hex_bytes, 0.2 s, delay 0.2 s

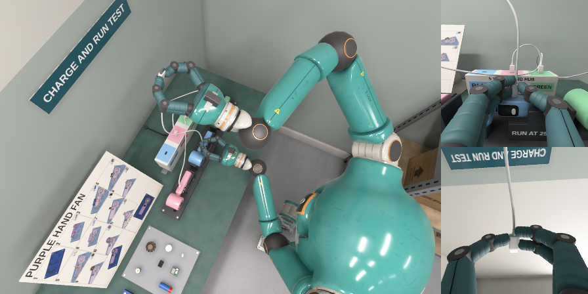R -123 407 304, -86 -31 41, -43 0 -90, 8, tips 0 -15 129, 12 8 130, -12 12 130. L -60 903 346, -91 -4 42, 42 3 91, 3, tips 0 13 145, 12 -6 146, -12 -9 147. Base. Camera 1012, 1 94 35, 100 -1 0

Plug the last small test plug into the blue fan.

800800800800800800FFF8008008008008008008008008007D58027FF800800800FFF800800800800800800800800800800800800
